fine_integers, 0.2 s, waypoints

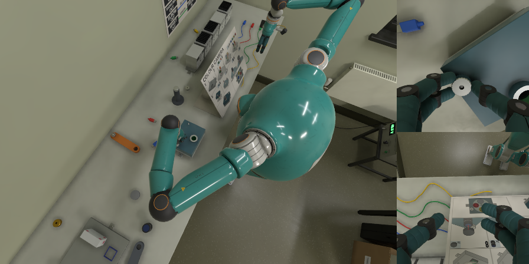R 300 -355 241, -1 0 -100, -25 97 1, 49, tips 0 -34 145, 12 33 147, -12 32 147. L 326 322 86, 0 -1 -100, -40 -91 1, 19, tips 0 19 145, 12 -18 146, -12 -18 146. Base. Camera 58 498 969, 23 -31 -92, -77 -64 2
30014,-35524,24098,3958,-31072,-90,4923,0,-3366,14523,1152,3291,14680,-1151,3243,14662,32610,32191,8649,30644,-6474,-44,1925,0,1872,14530,1152,-1768,14619,-1151,-1759,14599,0,0,0

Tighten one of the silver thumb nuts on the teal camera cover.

30014,-35476,24090,3960,-31072,-86,4974,0,-3392,14527,1151,3333,14607,-1151,3273,14665,32508,32308,8663,24217,-19860,25,511,0,772,14130,1152,-977,14353,-1151,-1259,14403,-35,4,0
